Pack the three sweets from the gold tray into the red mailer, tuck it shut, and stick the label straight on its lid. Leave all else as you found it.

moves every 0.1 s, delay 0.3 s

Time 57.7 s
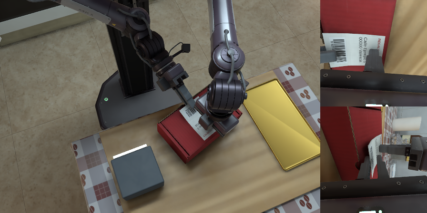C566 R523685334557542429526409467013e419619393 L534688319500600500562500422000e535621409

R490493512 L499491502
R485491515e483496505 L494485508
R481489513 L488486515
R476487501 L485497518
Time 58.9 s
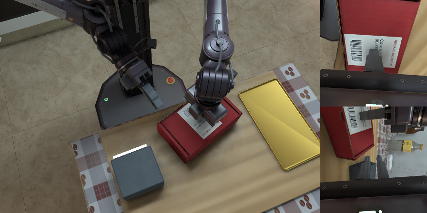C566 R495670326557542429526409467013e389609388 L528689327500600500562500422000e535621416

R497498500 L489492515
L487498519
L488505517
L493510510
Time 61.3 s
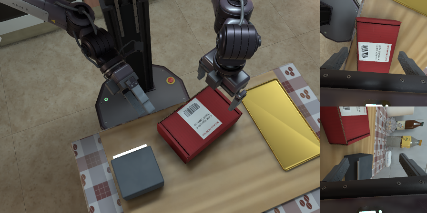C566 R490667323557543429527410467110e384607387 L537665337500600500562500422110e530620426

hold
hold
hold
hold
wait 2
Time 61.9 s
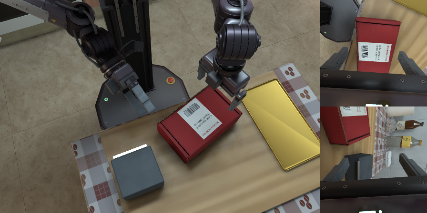C566 R490668323557543429527410467110e384607387 L537665337500600500562500422110e530620426

hold
hold
hold
hold
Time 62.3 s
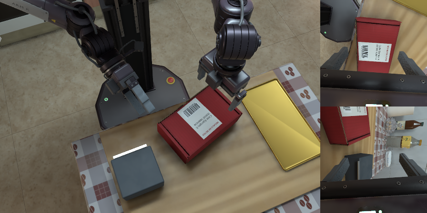C566 R490668323557543429527410467110e384607387 L537665337500600500562500422110e530620426

hold
hold
hold
hold
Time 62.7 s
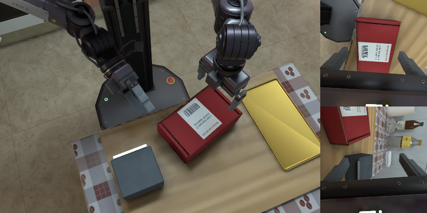C566 R490668323557543429527410467110e384607387 L537665337500600500562500422110e530620426

done
